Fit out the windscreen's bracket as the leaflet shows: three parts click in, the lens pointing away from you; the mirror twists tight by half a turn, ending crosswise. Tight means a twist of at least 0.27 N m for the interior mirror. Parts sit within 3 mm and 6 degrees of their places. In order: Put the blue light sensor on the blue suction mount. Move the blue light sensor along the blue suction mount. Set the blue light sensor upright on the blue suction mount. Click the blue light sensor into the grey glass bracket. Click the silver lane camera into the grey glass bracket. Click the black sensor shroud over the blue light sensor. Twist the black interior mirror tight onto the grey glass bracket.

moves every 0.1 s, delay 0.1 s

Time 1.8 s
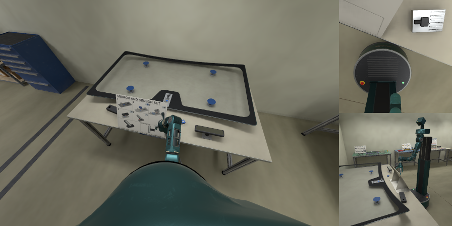C553 R496694353505599514594500466148t500416653i573542653m427542653e503644273

hold
R506493499503501500500t500506500i495497500m505497500
R516482496508503500500t500512500i490494500m510494500
R528470494514506501500t500511500i490494500m510494500
R539459493518509501500t500509500i491495500m509495500
R545453494518510501500t500506500i491495500m509495500
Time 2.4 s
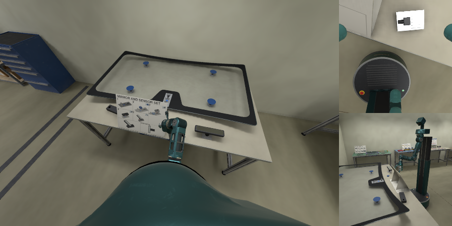C553 R504685352505596528592506461128t500427653i563536653m437536653e504646267

R546452495515511500500t500505500i491495500m509495500
R546453498511511500500t500505500i491495500m509495500
R546453499508511500500t500507500i491495500m509495500
R547452500505512500500t500508500i491495500m509495500
R547451499502512499500t500508500i490494500m510494500
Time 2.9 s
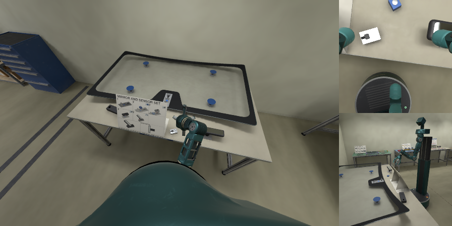C553 R529660350512587547583518446102t500437653i550529653m450529653e509647262

R546452498501512499500t500508500i490494500m510494500
R546452498501512500500t500508500i496498500m504498500
R544454498501512500500t500508500i496498500m504498500
R542456498500511500500t500508500
R535464498500509500500t500503499i494497499m506497499
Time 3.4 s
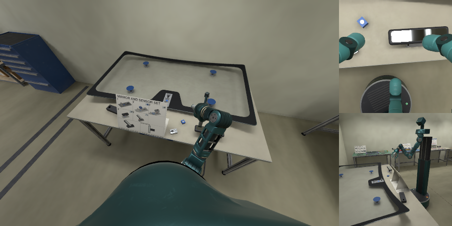C553 R553635349522586546569519430078t500450653i540523653m460523653e524639275

R527472498500507499500t500513498i481489495m519489495
R516482498500504499500t500501500i499499500m501499500
R506492499500502500500t500501501i505503501m495503501
Rt500497501i510506502m490506502
hold
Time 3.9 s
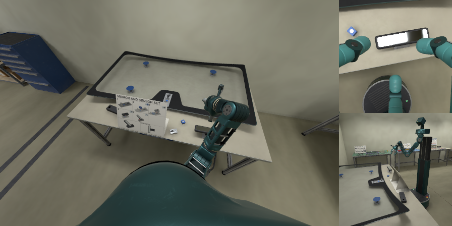C553 R563624348526586544563519425067t500455653i535520652m465520652e534632281

hold
hold
R500499500
R500494500e500495500
R500488500e499488500
R500485500e499485499
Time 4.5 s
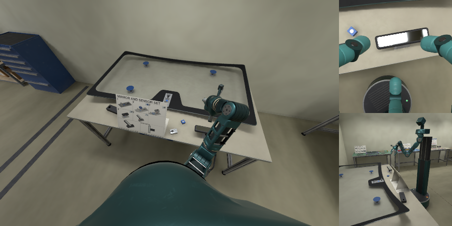C553 R563624348526586544563519425072t500455653i538522652m462522652e534632281

R500489500e499488499
R500495500
hold
hold
hold
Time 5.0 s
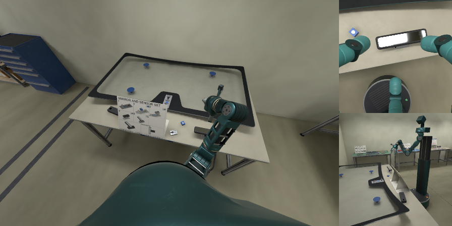C553 R563624348526586544563519425072t500455653i538522652m462522652e534632281

hold
B501500502
B507500509
B516500520
R499501503 B525501533
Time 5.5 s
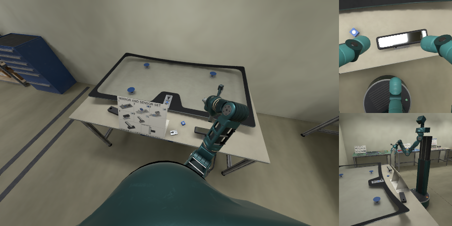C553 R563624349526586544563519425072t500455653i538522652m462522652e533632282

B534501545
R497502506 B542502554
B548503563
B553504571
B558504574
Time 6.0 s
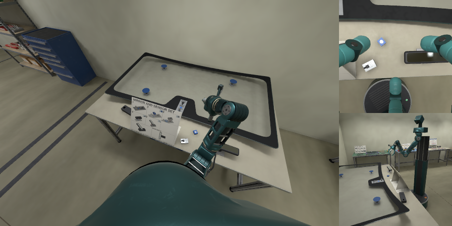C553 R562624348526586544563519425072t500455653i538522652m462522652e533632281

R498499500 B560504576
R498500501 B561504579
B561505580
B560505577
B556504572
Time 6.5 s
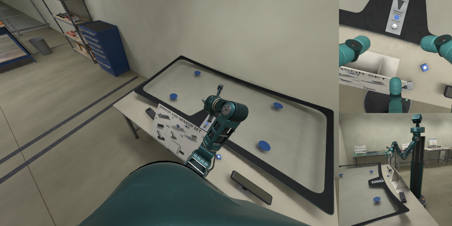C553 R562624348526586544563519425072t500455653i538522652m462522652e533632281

B551503564
B545503557
B538502549
B529502538
R501499497 B520501525
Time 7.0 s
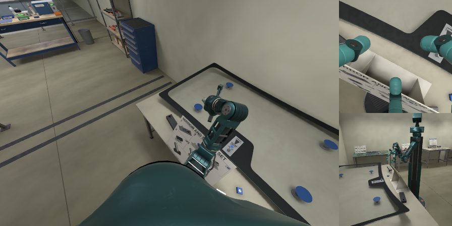C553 R562624348527586543563519424072t500455653i538522652m462522652e534632281

B511501513
R502498495 B504501502
B504501492
B508501480
B514500467
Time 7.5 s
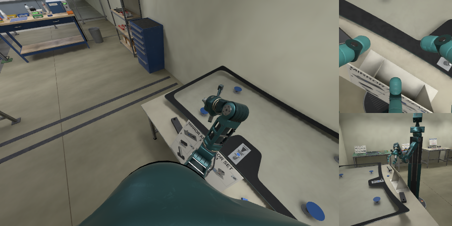C553 R563624348526586544563519425072t500455653i538522652m462522652e534632282

R500502504 B518500456
R501502504 B522500446
B526499437
B529499427
R502500499 B532498420
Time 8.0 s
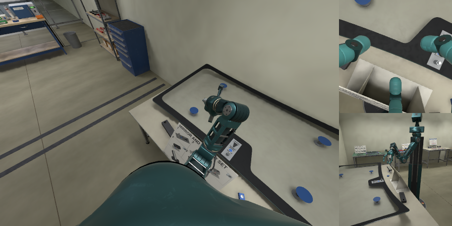C553 R563624348527586544563519425072t500455653i538522652m462522652e534632281

B534498416
B535497413
B535497412
B535497413
B534497416
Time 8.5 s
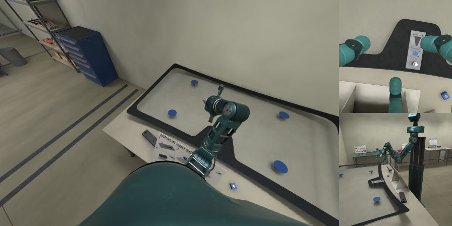C553 R563624348526586544563519425072t500455653i538522652m462522652e534632281

B533497420
B531497426
B528497434
B524498443
B520498453
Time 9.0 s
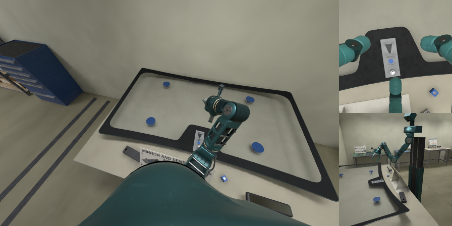C553 R563624348526586544563519425072t500455653i538522652m462522652e534632281

B516498464
R499499498 B511499475
B506499487
R498499500
hold
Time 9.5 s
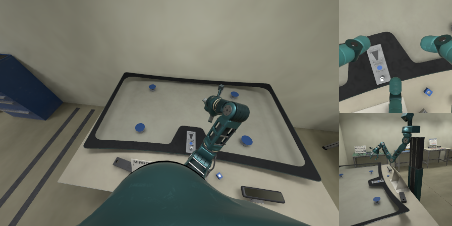C553 R563624348526586544563519425072t500455653i538522652m462522652e534632281

hold
R500500499
hold
hold
hold
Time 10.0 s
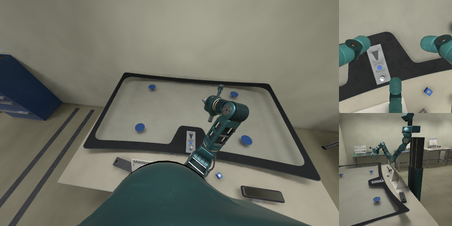C553 R563624348526586544563519425072t500455653i538522652m462522652e534632281

hold
R505505487500502500500 B500500500
R512512474499505501500
R518520460499508502500
R521526451499510502500
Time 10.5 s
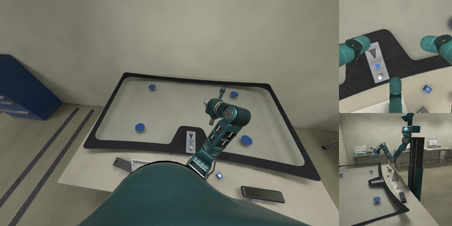C553 R565627343527586542560519422072t500455653i538522652m462522652e534634277

R521533449499511501500
R518538452499512501500
R514543456499512500500
R512547458498513500500
R511550460498513501500
